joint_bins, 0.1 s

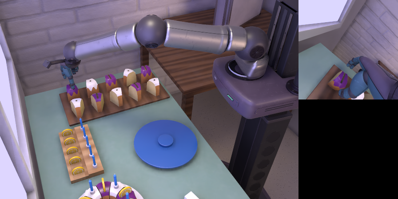R joints 8 77 -39 49 7 40 61, 683 -356 112, 0 0 -100, 21 -98 0, 74, tips 15 2 124, 24 91 126, 6 92 125, -10 40 67, -21 39 60. Torso joints 818. Base. Camera 658 795 945, -21 -73 -65, -96 29 0

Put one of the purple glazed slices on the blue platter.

128 132 127 125 128 129 131 197 128 128 128 128 128 128 128 128 128 128 128 128 128 128 128 128 128 128 128
